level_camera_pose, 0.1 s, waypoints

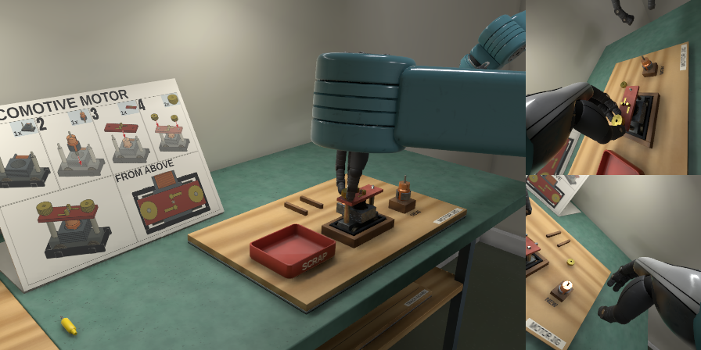R 356 301 1033, 0 100 0, -69 0 72, 41, tips 15 19 124, 24 75 125, 7 75 125. L 158 359 859, 0 100 -1, 6 -1 -100, 17, tips 15 -30 124, 24 -63 125, 6 -62 125. Base. Camera 472, 0 36 93, 100 -1 0
R589575508500600500431500572041t500500500i500500500m500500500 L539590465500600499506499400017t500500500i500500500m500500500 B500500500

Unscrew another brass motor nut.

R589575508500600500432500573041 L540590465500600500574499433003t503483495i499507498m500509497
